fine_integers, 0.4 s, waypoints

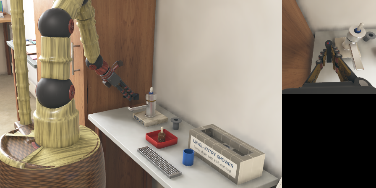R 548 373 113, 69 0 -72, -1 -100 0, 17. Base. Camera -379 -1190 810, 50 79 -36, 85 -53 3
54818,37274,11340,-29117,104,-11746,1682,0,0,0

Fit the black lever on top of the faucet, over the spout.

56067,31889,20018,-29178,151,-11758,893,-2,-16,1
